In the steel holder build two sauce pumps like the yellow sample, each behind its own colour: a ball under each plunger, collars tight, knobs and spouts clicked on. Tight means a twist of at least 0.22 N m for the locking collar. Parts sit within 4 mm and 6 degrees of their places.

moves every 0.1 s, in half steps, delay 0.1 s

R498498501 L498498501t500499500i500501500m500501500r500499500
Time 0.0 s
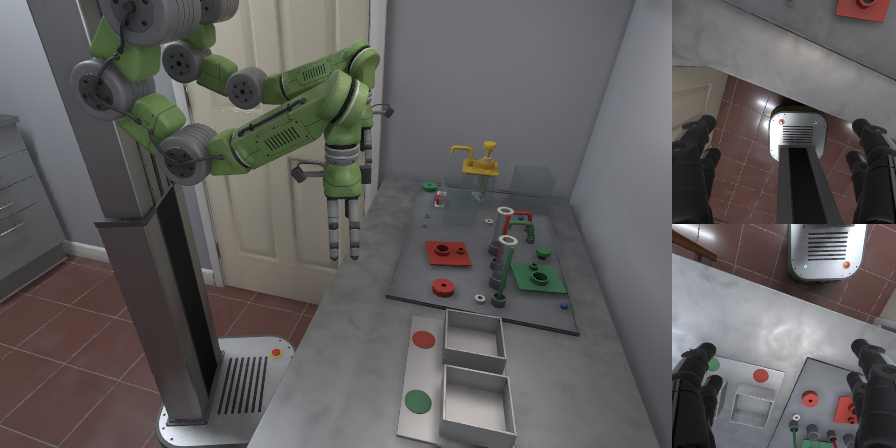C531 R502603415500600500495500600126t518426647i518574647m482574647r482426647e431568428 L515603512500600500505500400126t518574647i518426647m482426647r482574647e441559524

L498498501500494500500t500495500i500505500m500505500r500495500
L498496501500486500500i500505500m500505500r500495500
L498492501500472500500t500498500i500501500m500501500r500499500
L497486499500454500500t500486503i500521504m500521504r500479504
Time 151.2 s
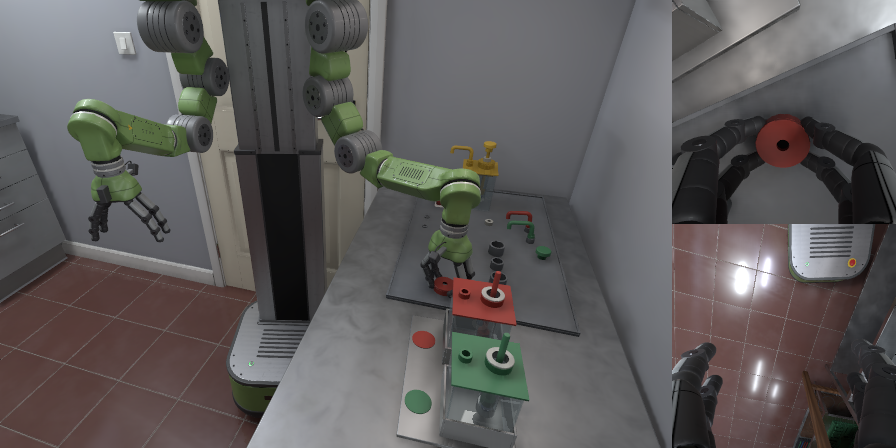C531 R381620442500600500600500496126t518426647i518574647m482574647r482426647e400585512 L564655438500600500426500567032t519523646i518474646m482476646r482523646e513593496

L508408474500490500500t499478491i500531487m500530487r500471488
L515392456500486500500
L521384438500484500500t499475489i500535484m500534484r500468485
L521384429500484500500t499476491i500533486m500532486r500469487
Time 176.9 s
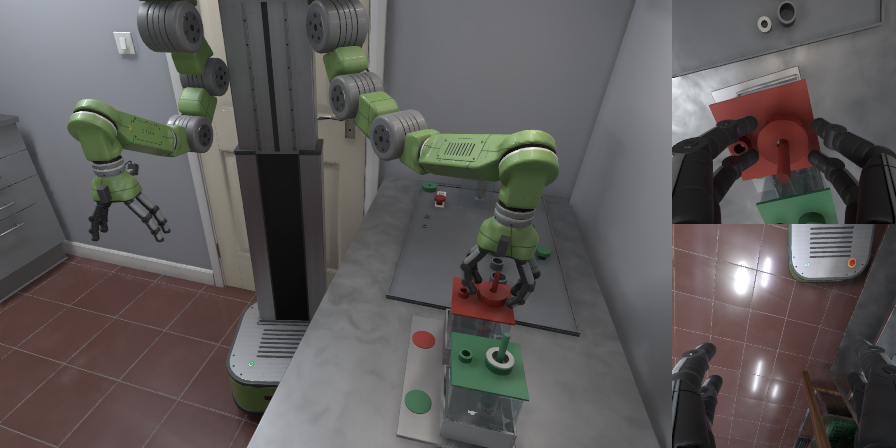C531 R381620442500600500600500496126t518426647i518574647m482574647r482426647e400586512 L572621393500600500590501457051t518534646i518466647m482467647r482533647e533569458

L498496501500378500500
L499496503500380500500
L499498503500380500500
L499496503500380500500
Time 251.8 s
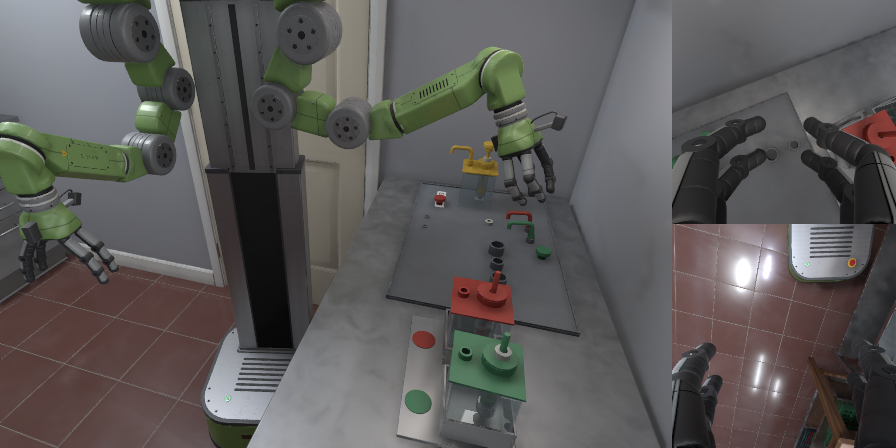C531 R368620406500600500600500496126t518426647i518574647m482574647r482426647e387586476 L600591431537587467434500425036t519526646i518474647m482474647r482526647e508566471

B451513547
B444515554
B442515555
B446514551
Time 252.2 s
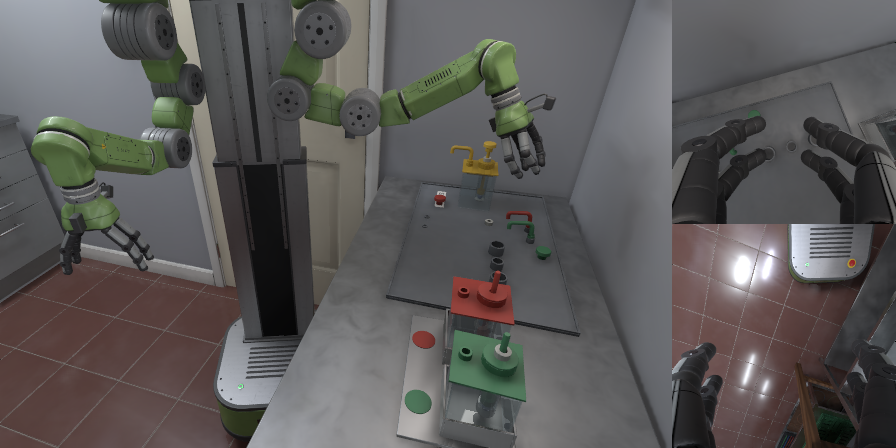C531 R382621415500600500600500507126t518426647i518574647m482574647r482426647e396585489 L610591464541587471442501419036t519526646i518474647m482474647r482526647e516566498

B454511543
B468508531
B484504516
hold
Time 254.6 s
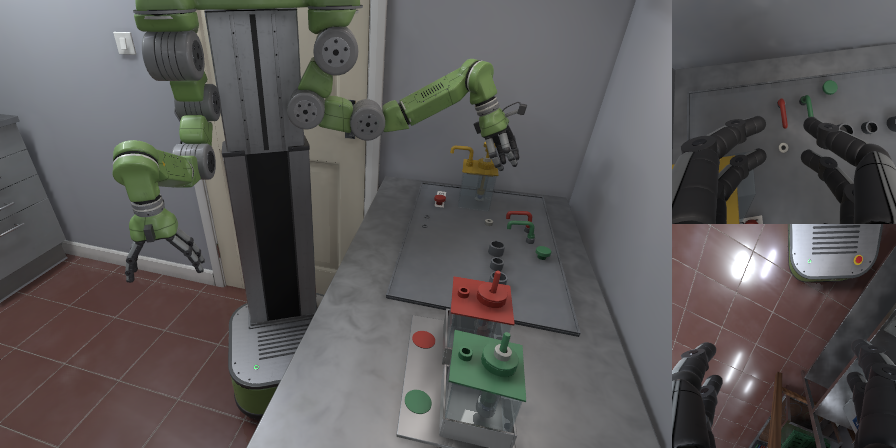C531 R402638431500600500598500522126t518426647i518574647m482574647r482426647e403603503 L620609515545587478455500411036t519526646i518474647m482474647r482526647e520583528

R498544501e500544500 L498542501e500544500
R498544501e500544500 L498542501e500544500
R499542503e500544500 L499540503e500544500
R499544503e500546500 L498542501e500544500
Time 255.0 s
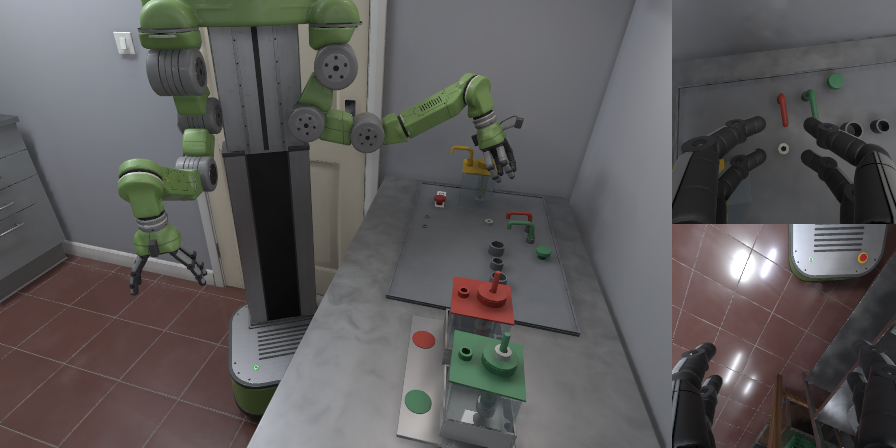C531 R402647431500600500598500522126t518426647i518574647m482574647r482426647e403612503 L620618515545587478455500411036t519526646i518474647m482474647r482526647e520592528

R498540501e500542500 L498538501e502544499
R498528501e500532500 L498528501e504538500
R498514501e500516500 L498514501e504522500
Le500506500
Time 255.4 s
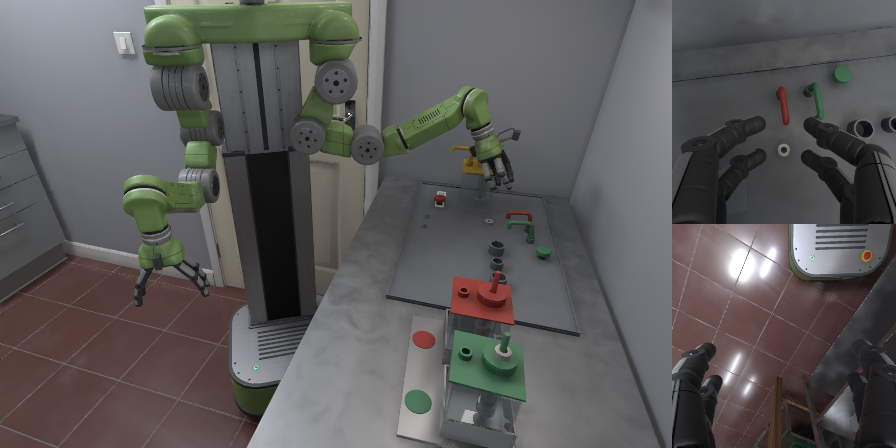C531 R402655431500600500598500522126t518426647i518574647m482574647r482426647e403621503 L620626515545587478455500411036t519526646i518474647m482474647r482526647e521601528

Re500502500 Le500500500
hold
hold
L498510501
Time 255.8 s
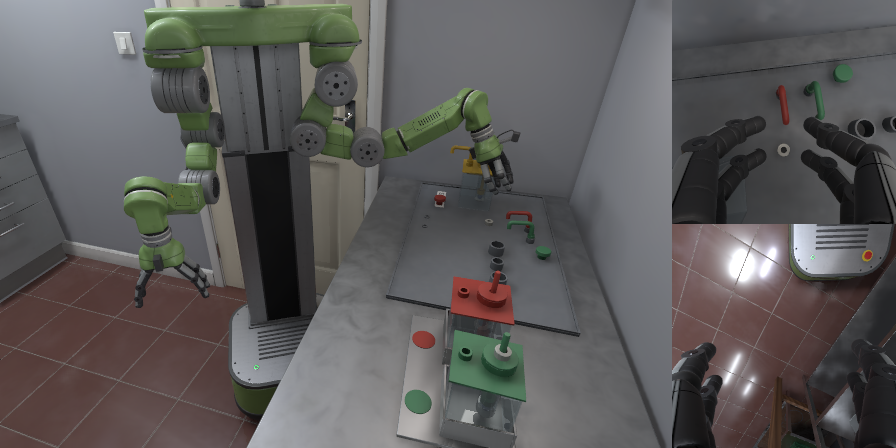C531 R402656431500600500598500522126t518426647i518574647m482574647r482426647e403621502 L620627515545587478455500411036t519526646i518474647m482474647r482526647e521602528

L498522501
L496544502e496534500
L496564502
L496582502
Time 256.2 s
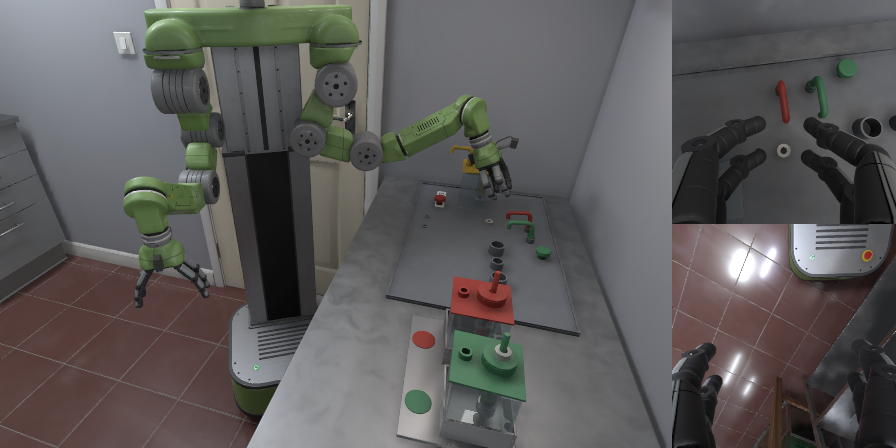C531 R402656431500600500598500522126t518426647i518574647m482574647r482426647e403621502 L620633515545587478455500411036t519526646i518474647m482474647r482526647e520605528

L496586502
L496580502500502500500
L498564501
L498544501
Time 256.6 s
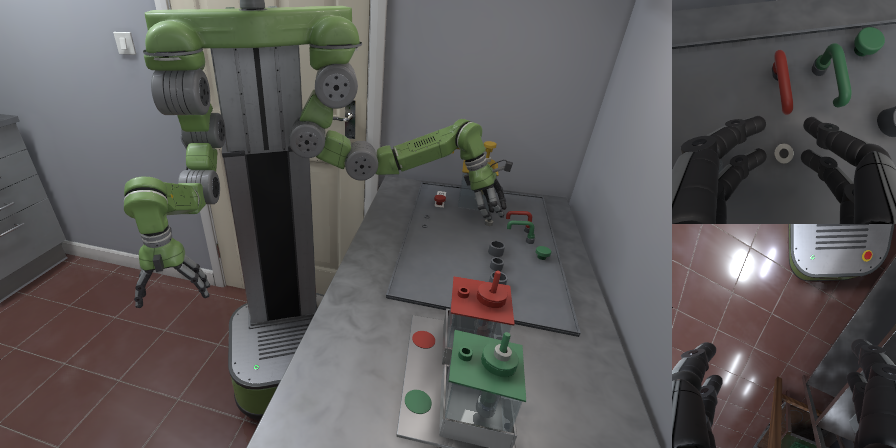C531 R402656431500600500598500522126t518426647i518574647m482574647r482426647e403621502 L619650515544587477454500411036t519526646i518474647m482474647r482526647e517612528

L498530501
L498514501
L498504501
hold
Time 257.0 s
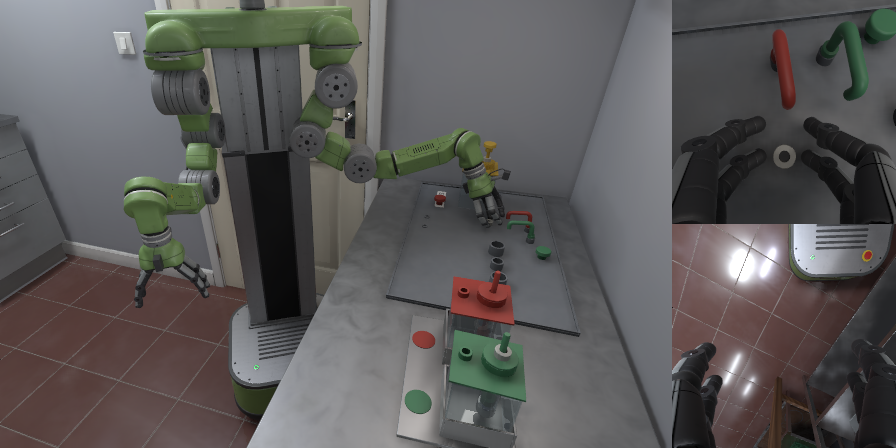C531 R402656431500600500598500522126t518426647i518574647m482574647r482426647e403621502 L619655515544587477454500411036t519526646i518474647m482474647r482526647e516615528

hold
Lt500495500i500506500m500506500r500494500
Lt500489500i500512500m500511500r500489500
Lt500489500m500512500r500488500
Lt500496499i500507498m500509498r500493498
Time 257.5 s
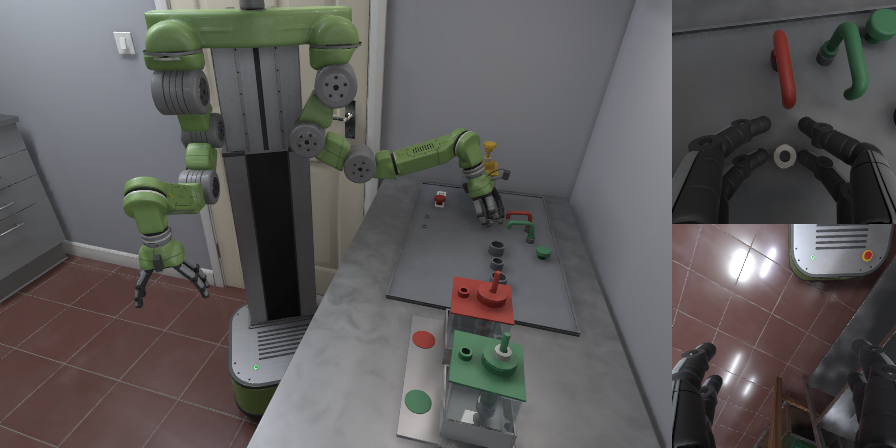C531 R402656431500600500598500522126t518426647i518574647m482574647r482426647e403621502 L619655515545587478454500411021t519518647i518482647m482478648r482519647e516615528

Lt500491496i500515494m500519493r500486494
Lt500486494i500521490m500526489r500479490
Lt500487494i500518491m500526489r500478490
Lt500492497i500511495
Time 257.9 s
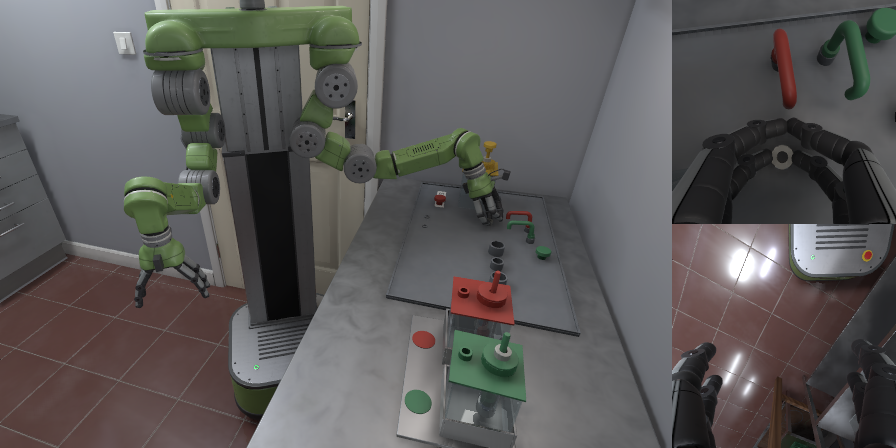C531 R402656431500600500598500522126t518426647i518574647m482574647r482426647e403621502 L620655515545587478454501411000t519509643i518496642m482482646r482515645e516615528

Lt500499500i500502500m500516495r500487496
Lt500506503i500492504m500506499r500496500
Lr500496499
Li500494502
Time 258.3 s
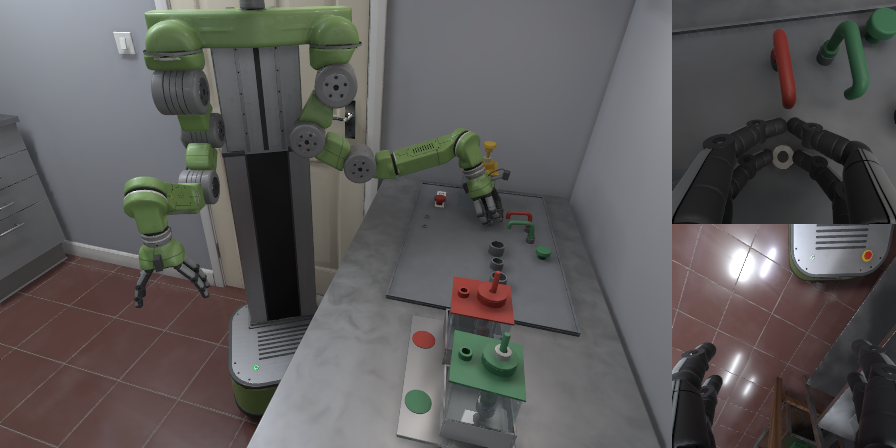C531 R402656431500600500598500522126t518426647i518574647m482574647r482426647e403621502 L619655515545587477454500411002t519511645i518493644m482482647r482516646e516615528

Lt500496498i500505497m500515495r500487495
Lt500489495i500515493m500523491r500479491
L498498501t500488495i500517492m500525489r500477490
L498488501i500511495
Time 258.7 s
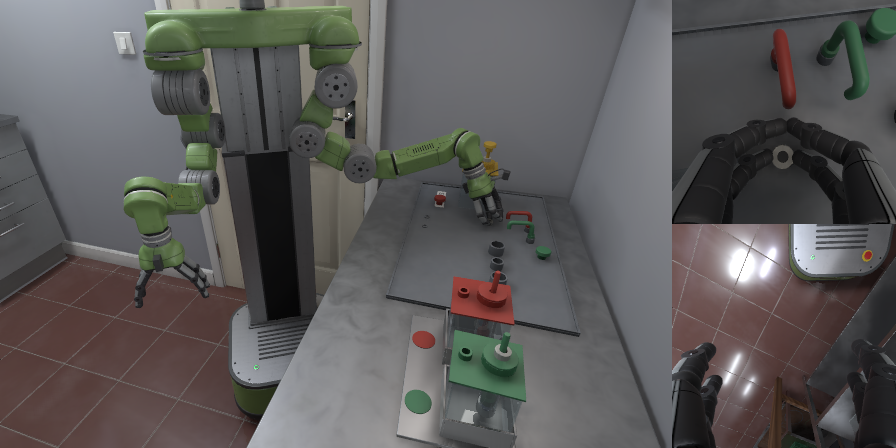C531 R402656431500600500598500522126t518426647i518574647m482574647r482426647e403621502 L619655515545587478454500411000t519508643i518496642m482483647r482516646e516615528

L498466496500496500500t500500499i500501499m500515494r500486494
Re500498500 L496438491499490498500t500507502i500492503m500506498r500496499e507498497
L490422467499484498500i500492503
L480420436500480500500t500502501i500497501m500509497r500491497
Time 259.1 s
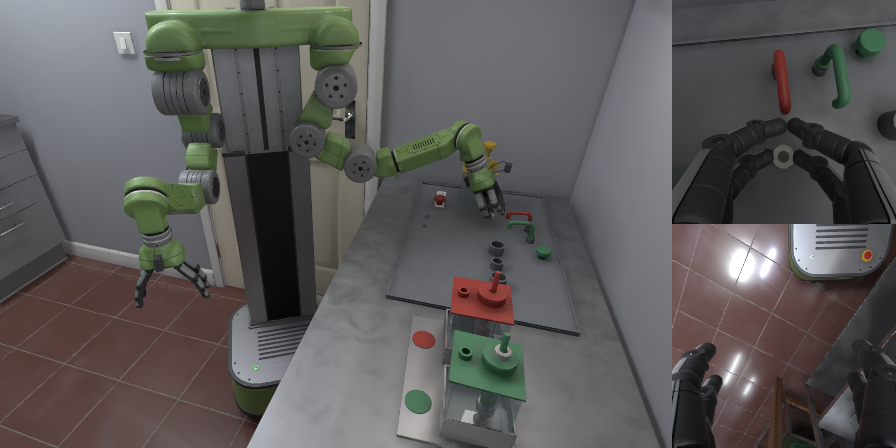C531 R402656431500600500598500522126t518426647i518574647m482574647r482426647e403621502 L619647513546586479458500409003t519512644i518493643m482483647r482517647e516614528

L472430407500480500500t500493497i500509496m500518493r500482493
L465448393500480500500t500487495i500517492m500524489r500476489
L464460385498480501500
L465462382498480501500t500496498i500506497m500520492r500481492
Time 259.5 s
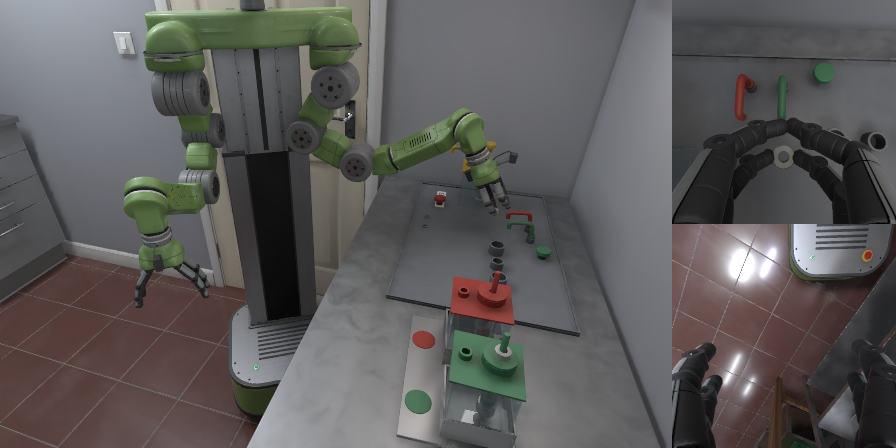C531 R402656431500600500598500522126t518426647i518574647m482574647r482426647e403621503 L613634494549586487472501404000t519508643i518497642m482484646r482516646e515612524

L466462384498480501500t500504501i500496502m500510497r500491497
L465462382500480500500t500507502i500492503m500505498r500495498
L463462383500480500500r500495499
L463462383498480501500t500497499i500503499m500514495r500487495
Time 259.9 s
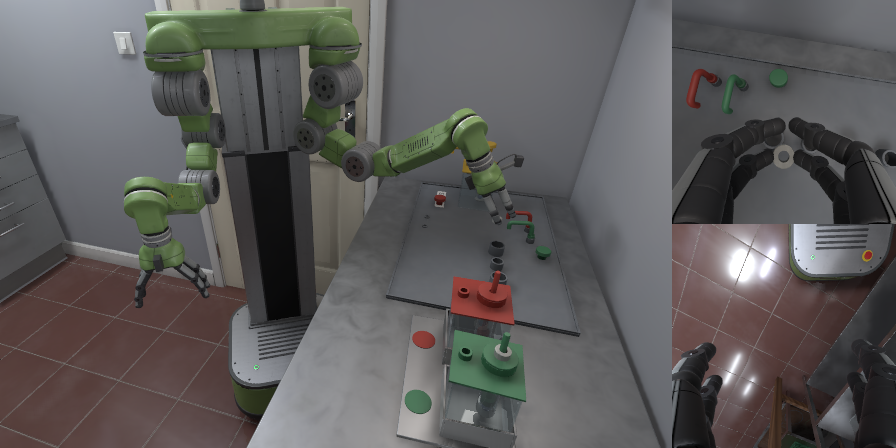C531 R402656431500600500598500522126t518426647i518574647m482574647r482426647e403621503 L605627470550586494487501401005t519513645i518492644m482483647r482517647e518608516

L466462384498480501500t500489496i500514494m500522491r500478491
Re500498500 L465462382498482501500t500488495i500516492m500524489r500476489e525466419
L464462385500482500500i500511494e522456416
L464460385498480501500t499500500i500501500m500514495r500485495
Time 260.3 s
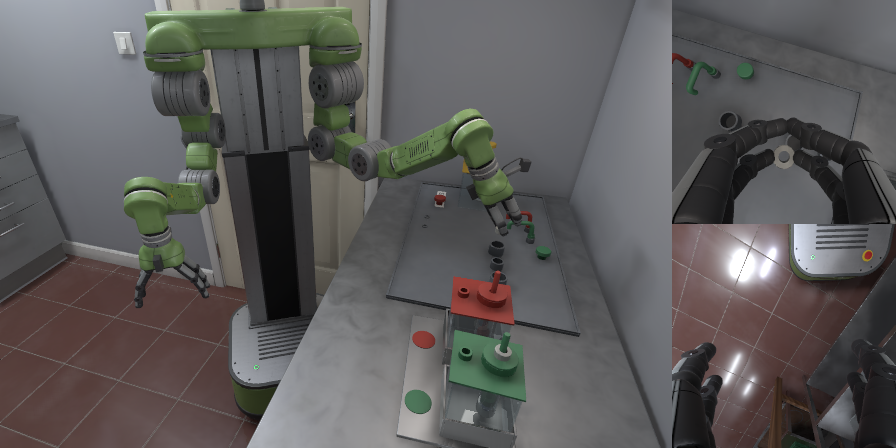C531 R402656431500600500598500522126t518426647i518574647m482574647r482426647e403621503 L598619446550587501501500400000t519508643i518497642m482484646r482517646e523601501

L464460385498480501500t500507502i500492503m500505498r500495498
L463462383497482499500i500492503m500505499
L465460382499482498500t500502501i500497501m500509497r500491497
L466460384499480498500t500493497i500509496m500518493r500482493
